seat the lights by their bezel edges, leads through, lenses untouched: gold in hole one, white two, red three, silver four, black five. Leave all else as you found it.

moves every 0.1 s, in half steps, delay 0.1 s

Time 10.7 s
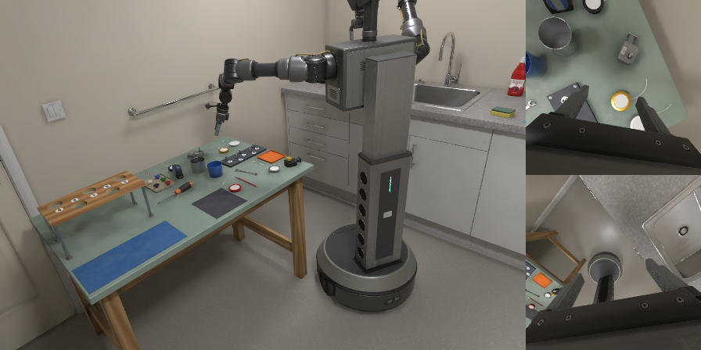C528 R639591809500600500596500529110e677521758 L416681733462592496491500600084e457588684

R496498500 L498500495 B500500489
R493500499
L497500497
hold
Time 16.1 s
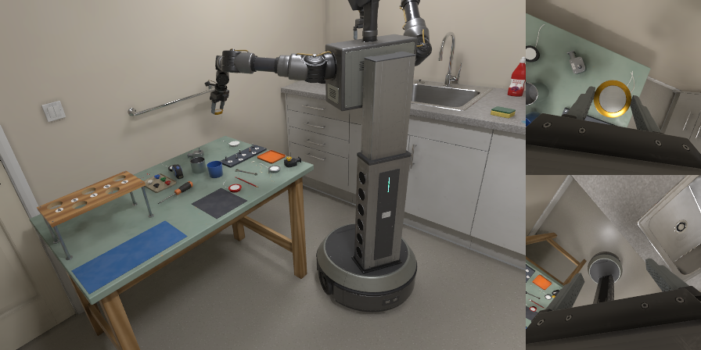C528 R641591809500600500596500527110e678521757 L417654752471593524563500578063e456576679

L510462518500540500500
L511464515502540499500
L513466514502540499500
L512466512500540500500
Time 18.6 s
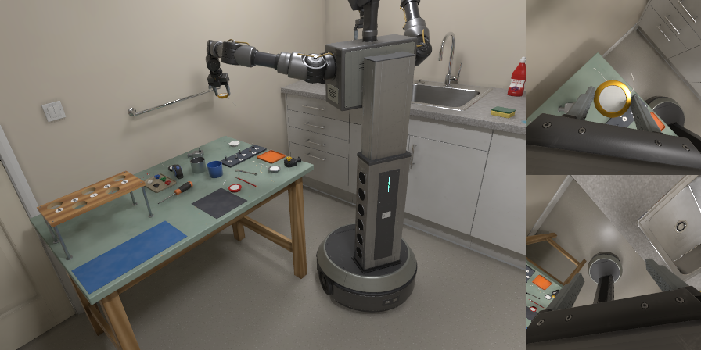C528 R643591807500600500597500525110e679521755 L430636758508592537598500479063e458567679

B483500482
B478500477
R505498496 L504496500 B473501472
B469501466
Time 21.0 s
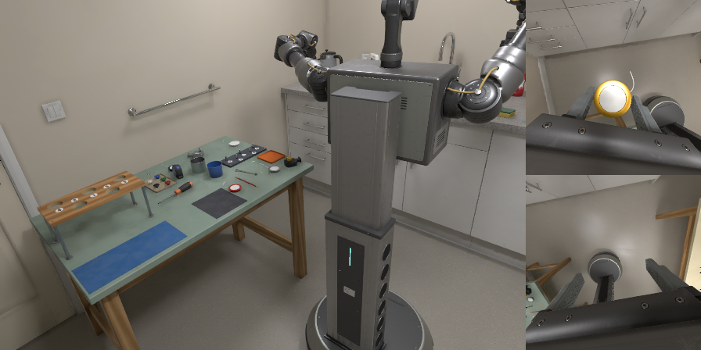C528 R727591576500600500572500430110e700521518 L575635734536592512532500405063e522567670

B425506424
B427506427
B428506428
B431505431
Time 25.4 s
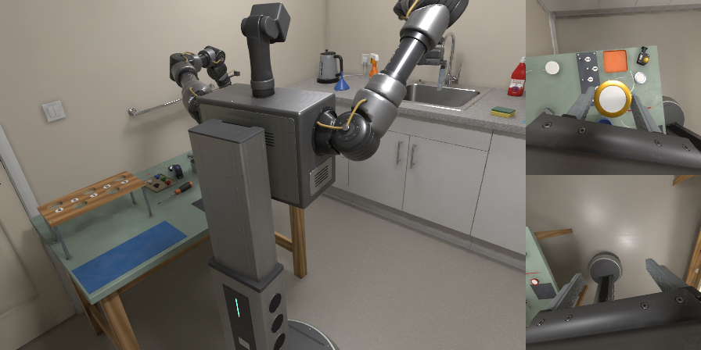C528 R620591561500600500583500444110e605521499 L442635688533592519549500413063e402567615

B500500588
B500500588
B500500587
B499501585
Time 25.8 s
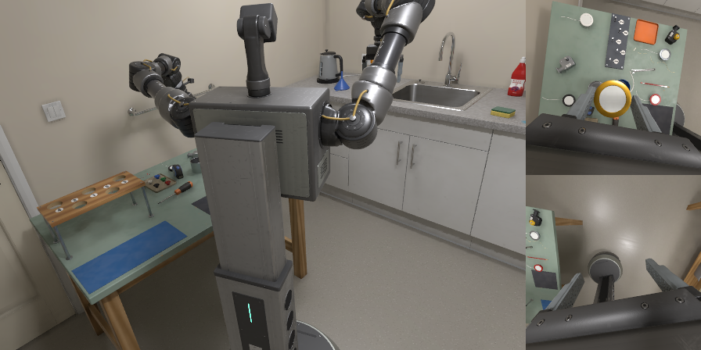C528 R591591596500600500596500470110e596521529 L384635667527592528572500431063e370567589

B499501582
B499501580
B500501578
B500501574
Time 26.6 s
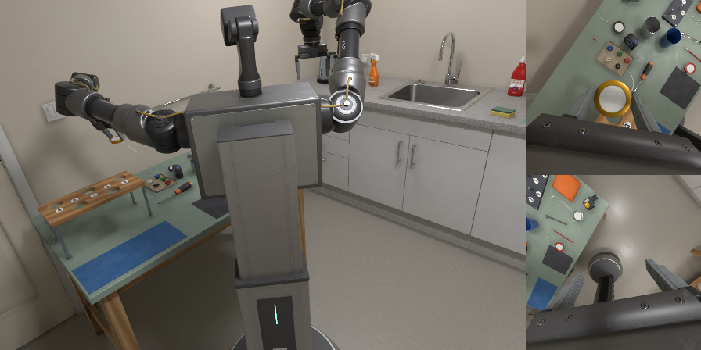C528 R533591629500600500599500513110e565521571 L316635606513592536594500467063e335567528

R504500498 B500501554
B499501549
L501498502 B499501544
L503498501 B500501539
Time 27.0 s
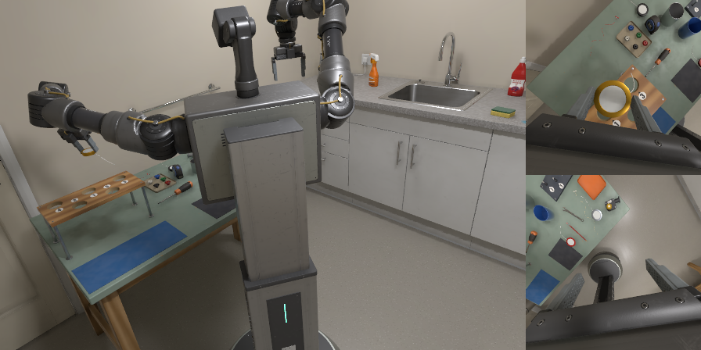C528 R514591634500600500597500526110e551521582 L301635584508592538598500479063e330567505

B500501533
R502500499 B499501527
R504500500 L502498504 B499501522
B500501516
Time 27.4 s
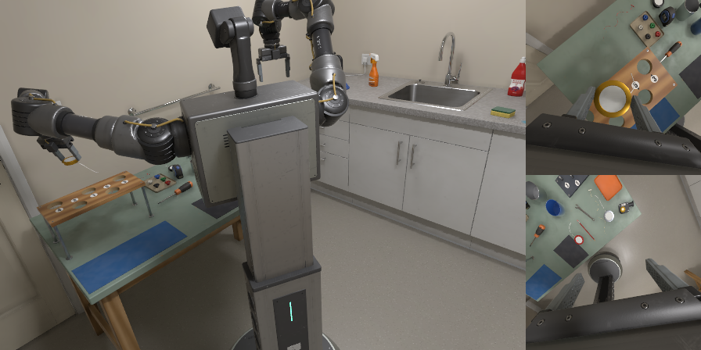C528 R500591636500600500594500534110e543521587 L293635567504592538599500489063e328567492

L503498503 B500501510
R503500501
hold
hold
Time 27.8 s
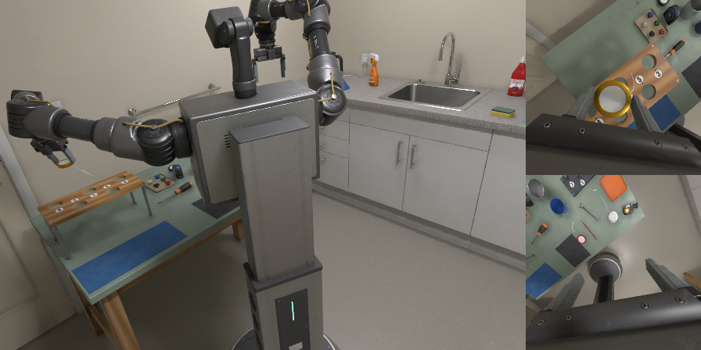C528 R499591636500600500593500536110e541521588 L292635565504592538599500490063e328567489

hold
L499500498500502500500
hold
L500500500
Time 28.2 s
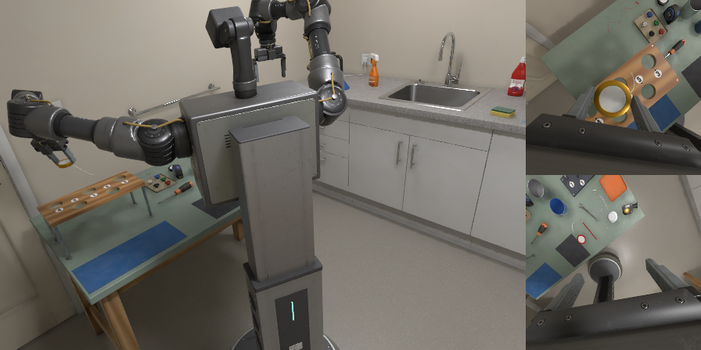C528 R499591636500600500593500536110e541521588 L292635565504592538599500489063e328567490

hold
hold
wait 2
B500500500
L498504495
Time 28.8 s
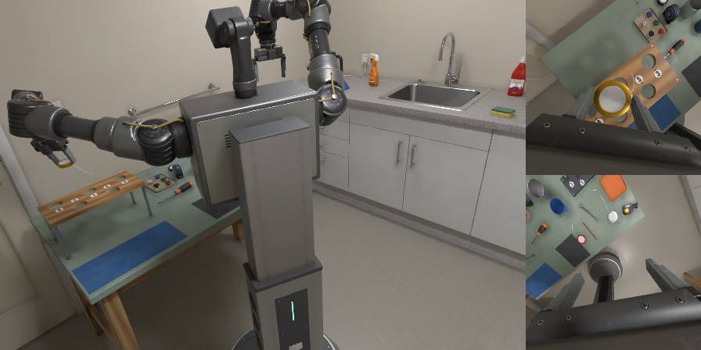C528 R499591636500600500593500536110e541521588 L292635565504592538599500489063e328567490

L491518484500498500500
L485532472500496500500
L480544461500494500500e489534470
L479548461500494500500
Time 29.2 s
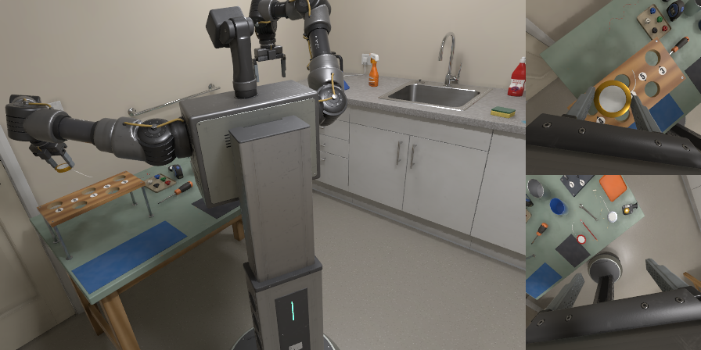C528 R499591636500600500593500535110e541521588 L289642559503592538600500492063e327571486

L486552473
L494552492500498500500
L499548512
L499542529
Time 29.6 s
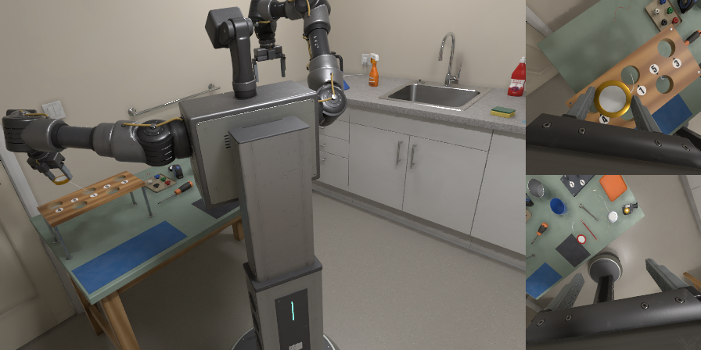C528 R499591636500600500593500536110e541521588 L287653558503592538600500493063e326577484

L502536540
L508536542
L520536539
L532538534506500499500
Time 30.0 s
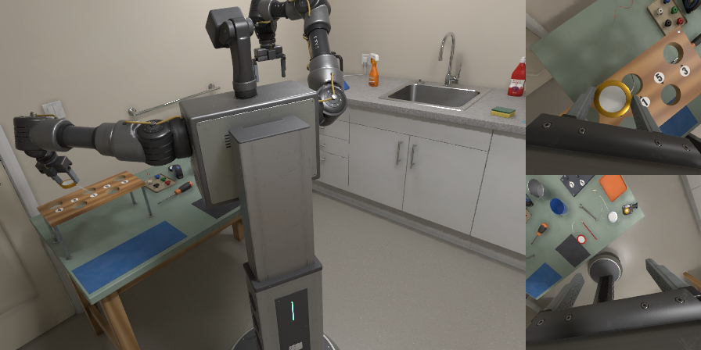C528 R499591636500600500593500536110e541521588 L290660567503592538600500493063e327580492

L545536528513500501500
L550532524519500498500
L545524517519500498500
L533516512514500498500
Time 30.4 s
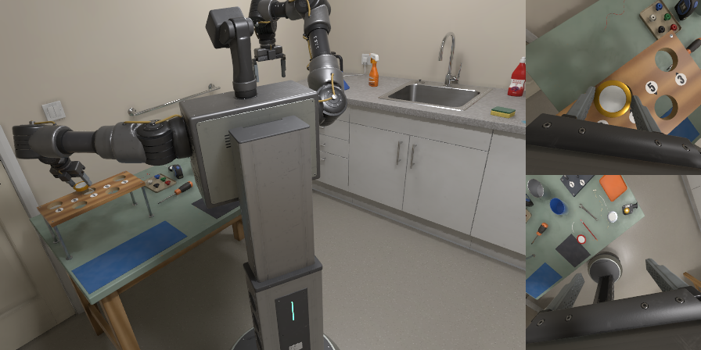C528 R499591636500600500593500536110e541521588 L299667571503588548600500493063e326585486

L519508509
L511504506504500498500
hold
hold
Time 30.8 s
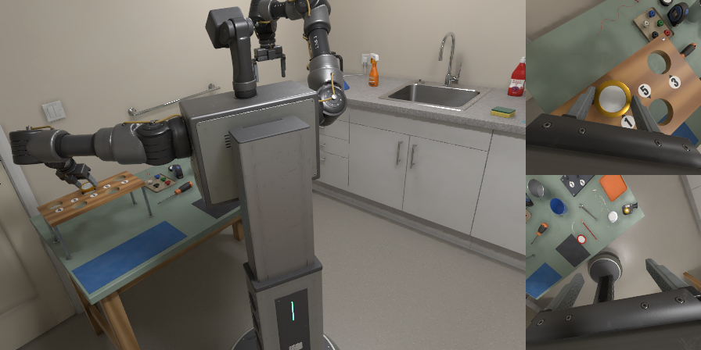C528 R499591636500600500593500536110e541521588 L301668572504586550600500493063e325587484

hold
hold
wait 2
L500500500
L499504498501500502500
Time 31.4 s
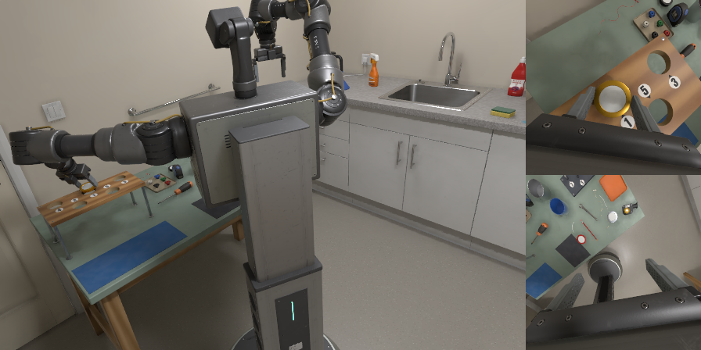C528 R499591636500600500593500536110e541521588 L300668572504586550600500493063e325587484

L498508496
L498510496
L499508498
L500504496
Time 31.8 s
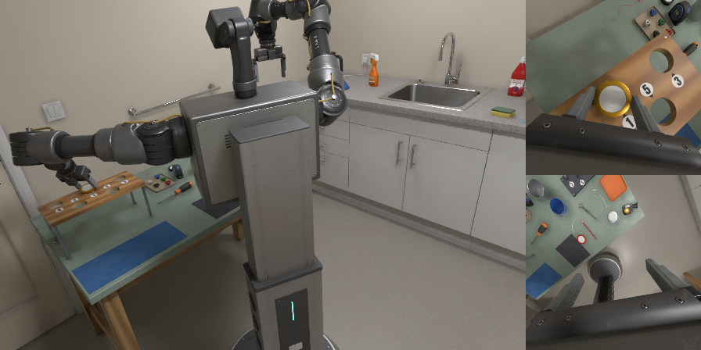C528 R499591636500600500593500536110e541521588 L300670571503586550600500493063e325588484

L501502493
L500500491496500500500
L500502496487500501500
L500502496481500502500
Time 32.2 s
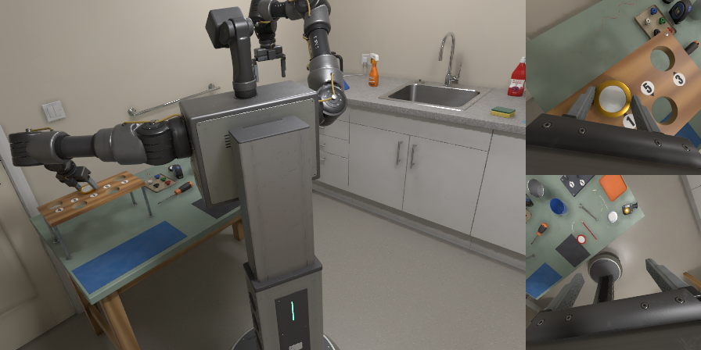C528 R499591636500600500594500535110e541521588 L300670571503589546600500493063e325587485

L501504497479500503500
L501506497485500500500
L501508497
L501508497
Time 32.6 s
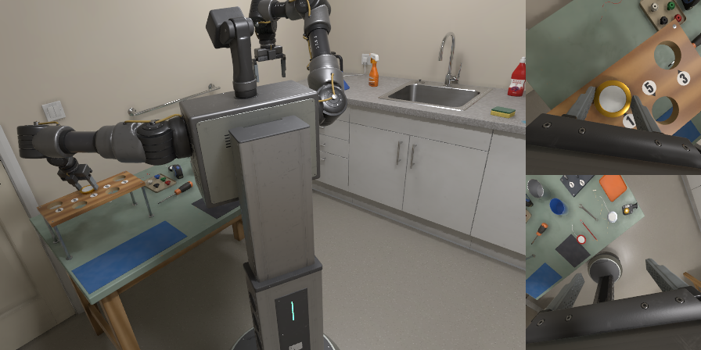C528 R499591636500600500593500535110e541521588 L300671571503592539600500493063e326586492

L502508499498500501500
hold
hold
hold
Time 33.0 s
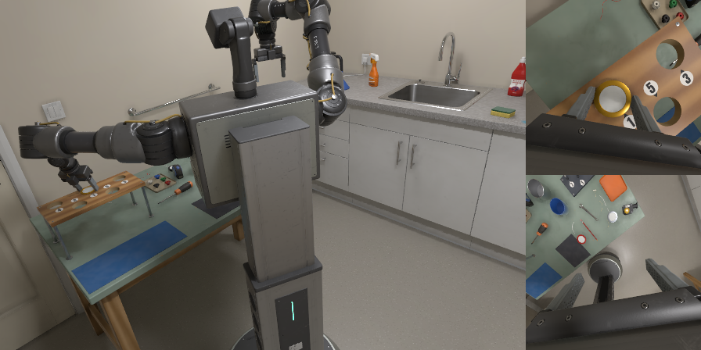C528 R499591636500600500593500536110e541521588 L300672571502592538600500493063e327586492

L501500497500500500512
hold
hold
L501500502
L501498502
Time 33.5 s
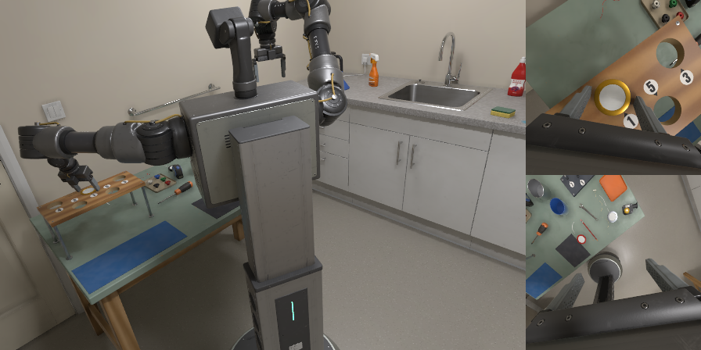C528 R499591636500600500593500536110e541521588 L300672571502592539600500493075e326586492

L501480502
L500458500
L500428500
L500406500
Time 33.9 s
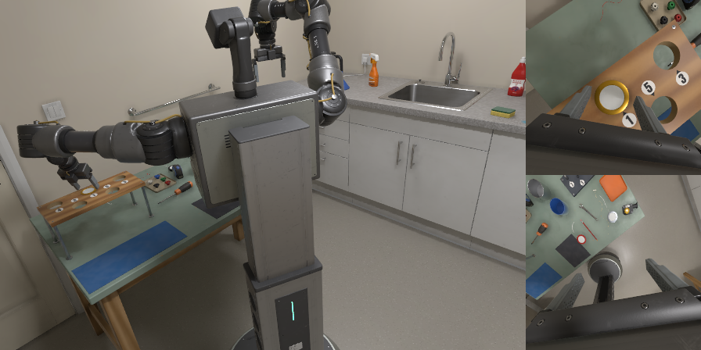C528 R499591636500600500593500536110e541521588 L300667571502592538600500493075e326583491

L501392502
L504396505497498499509e506446499
L518436527497492499500
L536486552497484499500
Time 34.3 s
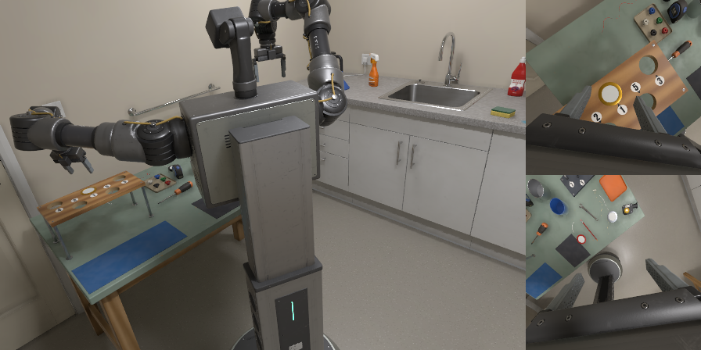C528 R499591636500600500593500536110e541521588 L301645573502592539600500495075e327574491

L544540566498480501500
L542566567500480500500
L541576558500482500500
L533566546502484499500
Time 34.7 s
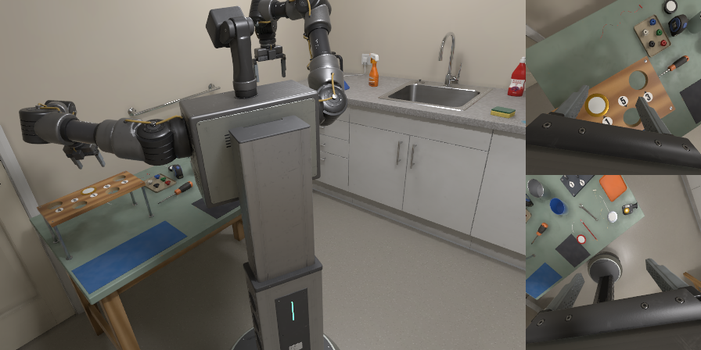C528 R499591636500600500593500535110e541521588 L309654585497593537600500507084e329578502

L525548533502490499500
L515532520500494500500
L508514509500496500500
hold
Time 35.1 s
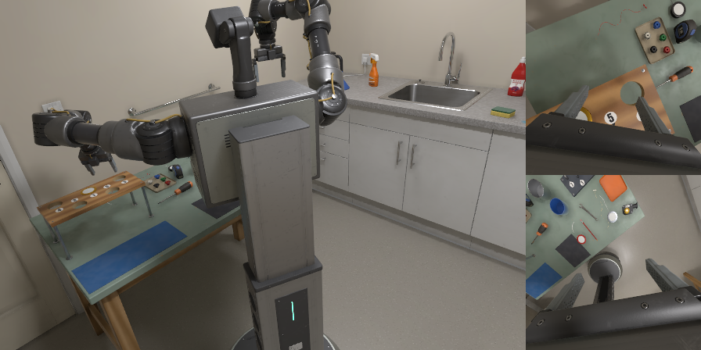C528 R499591636500600500593500536110e541521588 L313664591495593537599500514084e331582507

L500500500
hold
hold
B502500497
B508500489
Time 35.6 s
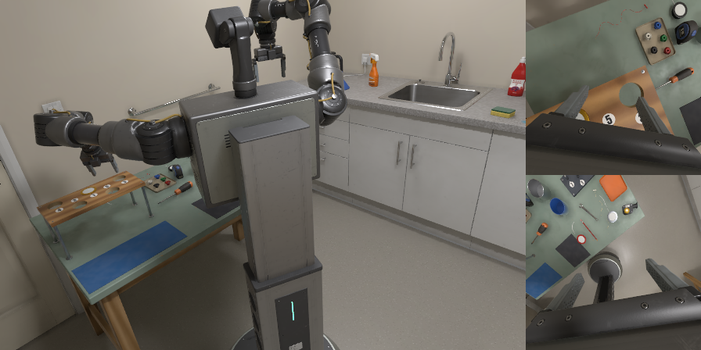C528 R499591636500600500593500535110e541521588 L313664591495593537599500515084e331583508

B518500477
L501502506 B527499464
R503506512 L503504512 B536498452
B543498442
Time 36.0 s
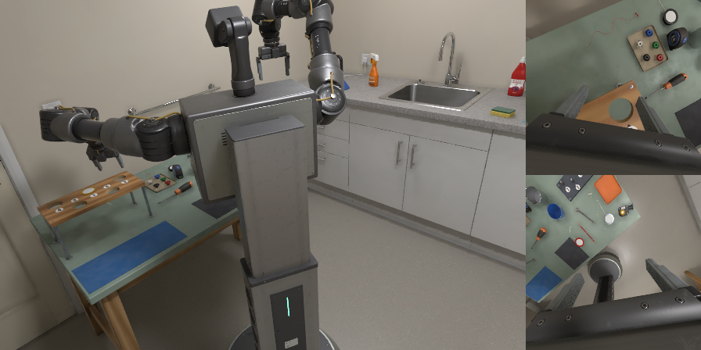C528 R507590642500600500596500528110e548521592 L319663611498592538600499507084e331583532

R507504506 B550497437
L503498501 B556496429
R504498498 B559496423
B561495422
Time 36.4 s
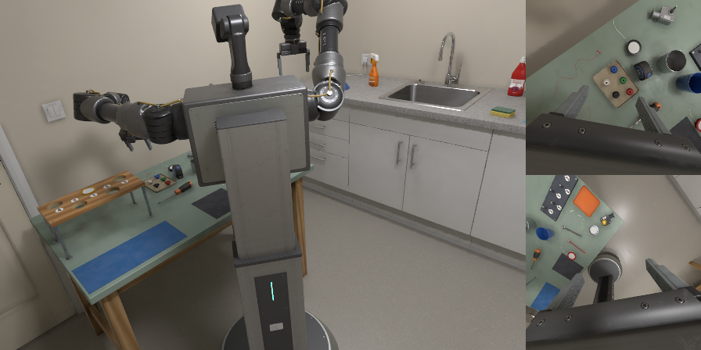C528 R537591658500600500600500506110e563521600 L347664670506593537599499485084e339582585

L503500503 B562495421
B562495423
B561495424
B555496431
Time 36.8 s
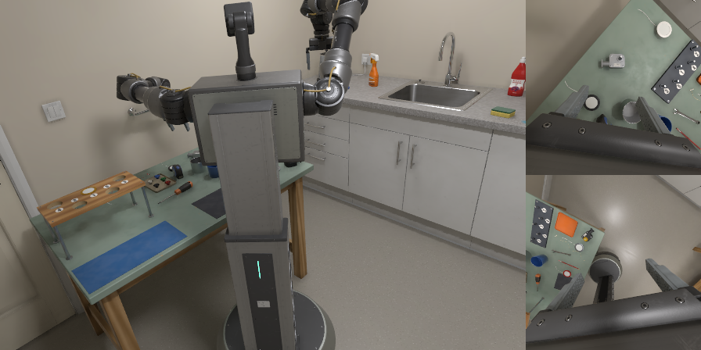C528 R567591667500600500599500486110e583521604 L383664718514593535594499465084e361582642

B551496437
B544497446
L498496495 B537498455
R496498495 B528498466
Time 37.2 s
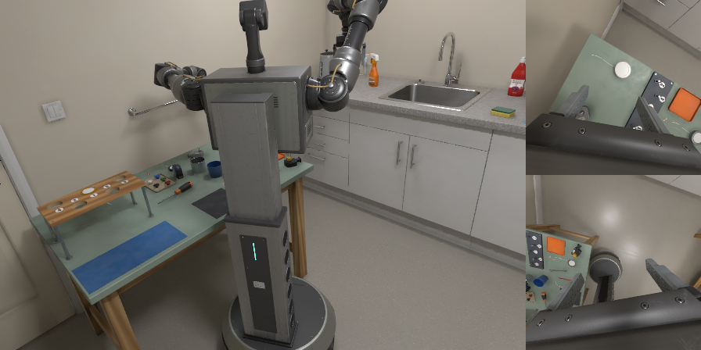C528 R595591669500600500595500468110e597521605 L423664753520593532586500448084e385582680

L493496494 B519499476
R494496496 L493496494 B510499487
R494496496 L491498495
hold
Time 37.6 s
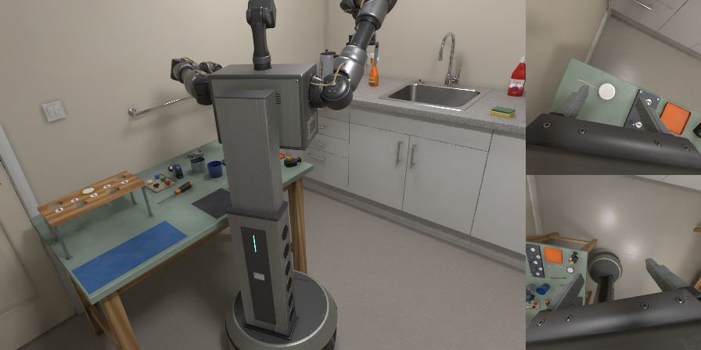C528 R603591669500600500593500462110e601521605 L437664763521593531582500443084e392582689

hold
hold
R503502503
hold
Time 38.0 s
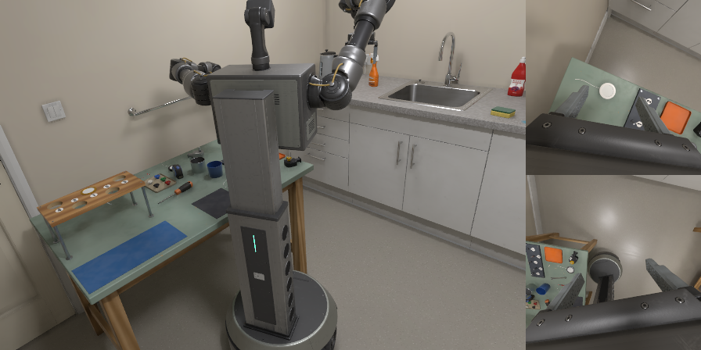C528 R603591669500600500593500462110e601521605 L436664762522593531582500443084e392583689

hold
hold
hold
hold
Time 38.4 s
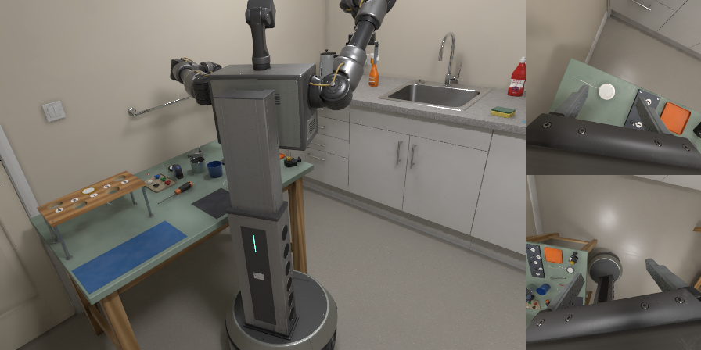C528 R603591669500600500593500462110e601521605 L436664762522593531582500443084e392583689

L502502499 B500500500
L500518500
L497540499
L495568498
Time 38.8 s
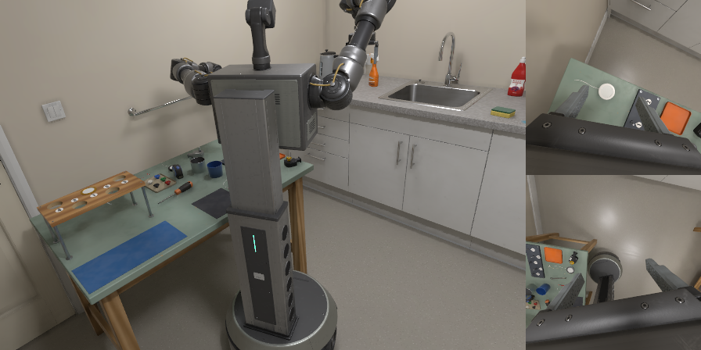C528 R603591669500600500593500462110e601521605 L437666762522593531582500443084e392585690

L493588499
L495604498
L496608500
L497606499
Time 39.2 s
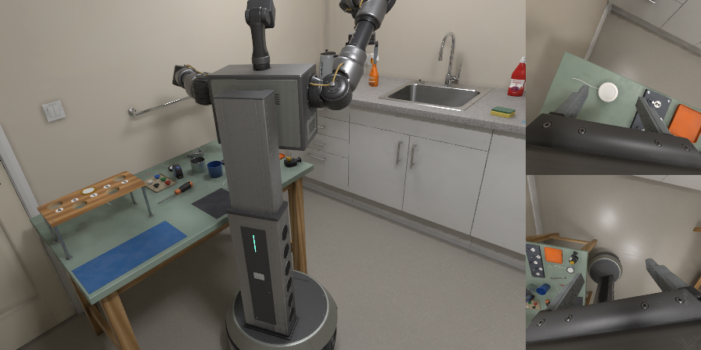C528 R603591669500600500593500462110e601521605 L435687762522593530582500443084e395595691

L497600497
L497584497
L497562499
L500536500
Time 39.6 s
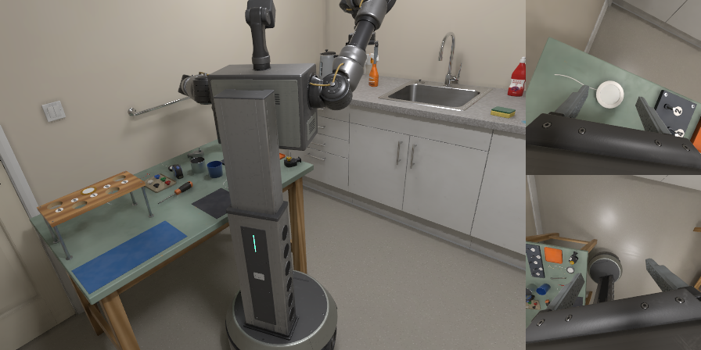C528 R603591669500600500593500462110e601521605 L435703762522593530582500443084e400606691

L500520500
hold
L500504500
L500500500
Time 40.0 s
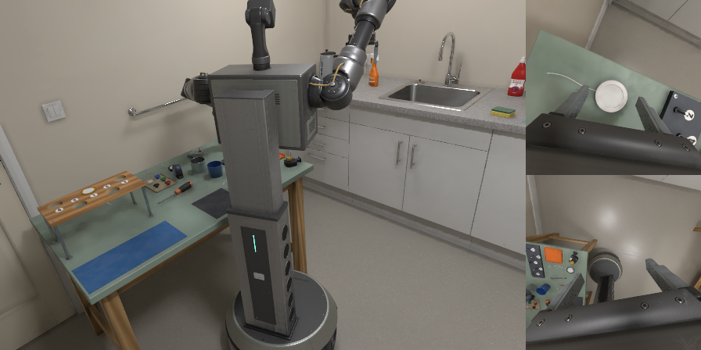C528 R603591669500600500593500462110e601521605 L435707762522593531582500443084e401608691

hold
hold
L502508499502498499496
L502518499502498499492
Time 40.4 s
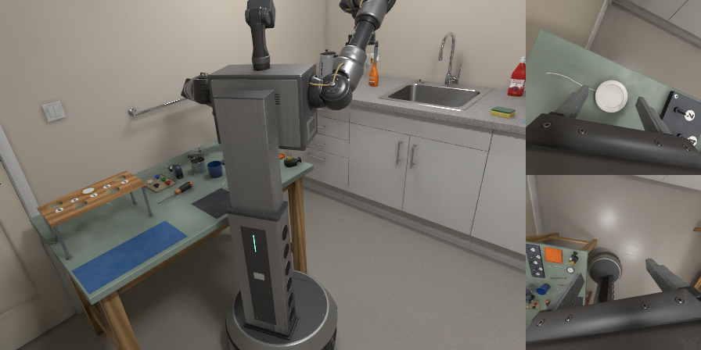C528 R603591669500600500593500462110e601521605 L435708762522592531582500443084e401609691

L500526500
L501524502
L499520503
L501512502
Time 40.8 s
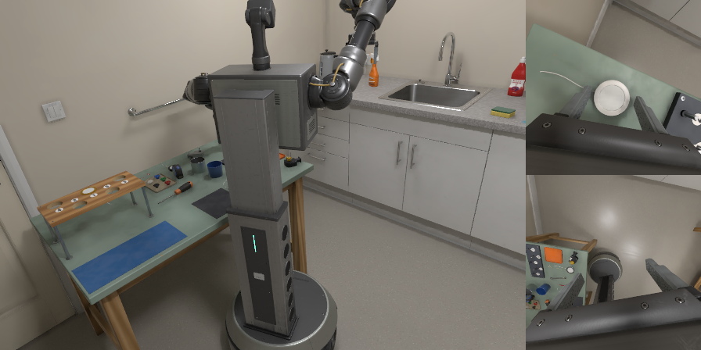C528 R603591669500600500593500462110e601521605 L435713763522592532583500444076e403612691

hold
L499502498
hold
L500500500500500500476
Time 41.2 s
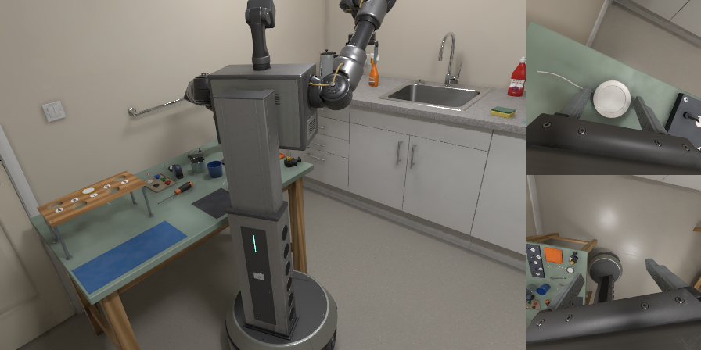C528 R603591669500600500593500462110e601521605 L435713762522592532583500444076e404613691

hold
hold
L500500500
hold
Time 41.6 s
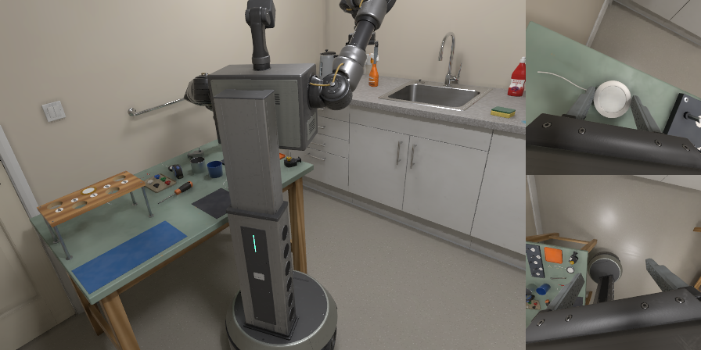C528 R603591669500600500593500462110e601521605 L435713763522592532583500444064e404613691

hold
L500490500
L499472498
L500446500
L500420500
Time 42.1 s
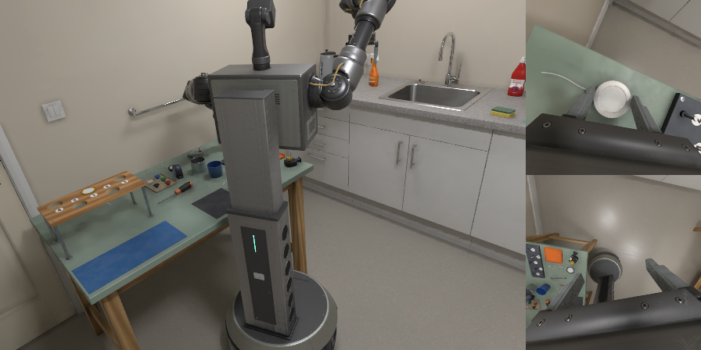C528 R603591669500600500593500462110e601521605 L435709762522592532583500444063e401609691

L499400498
L498392496500498500500e463424496
L492392492500492500500e462428493
L482392484498484501500
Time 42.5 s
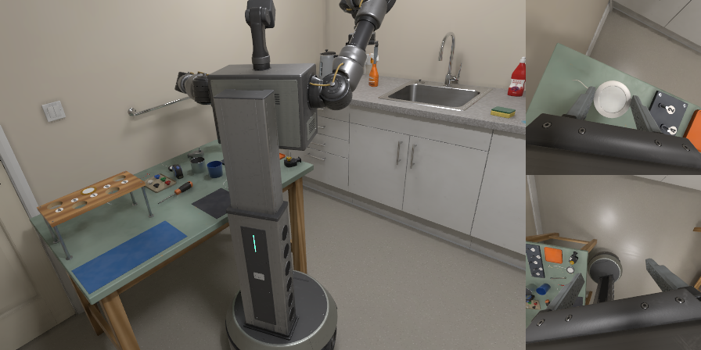C528 R603591669500600500593500462110e601521605 L434688762521592533584500446063e393595690

L471396473498476501500
L464398468498470501500
L459404461500466500500
L458406459500462500500
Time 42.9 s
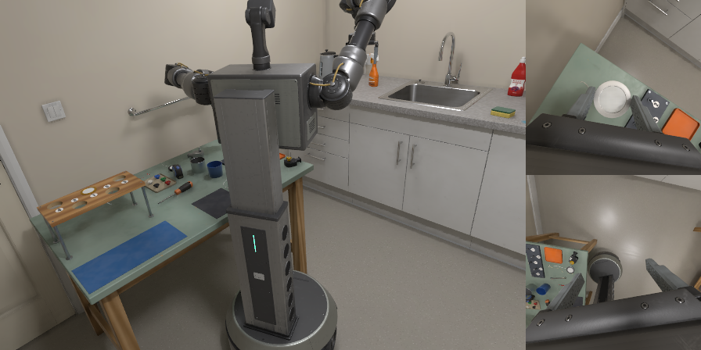C528 R603591669500600500593500462110e601521605 L427667756514592536593500463063e382585684

L457410456498460501500
L458416455498460501500
L459420452498462501500
L458422449498462501500e472458471
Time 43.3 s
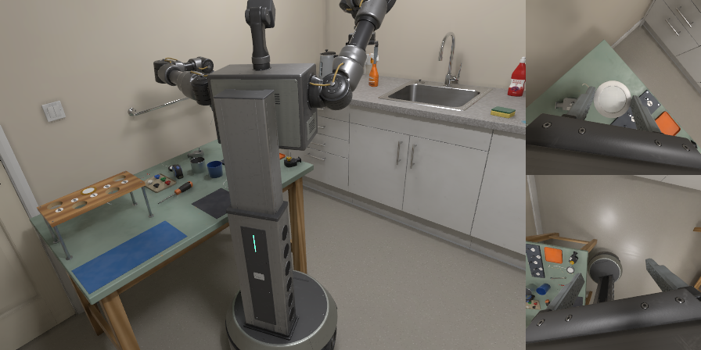C528 R603591669500600500593500462110e601521605 L418648745503592539600500492063e374579677

L458426449498460501500e476448471
L459430446500460500500e483442472
L464438448498462501500e486446473
L468448451498466501500e489450474
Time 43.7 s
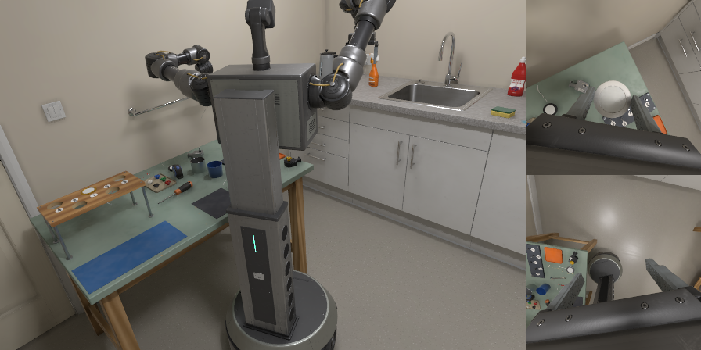C528 R603591668500600500593500462110e600521605 L410635735493592538598500519063e369569671

L474464461498474501500e494460481
L482482473498482501500e497474488
L491494484498490501500e499484494
hold
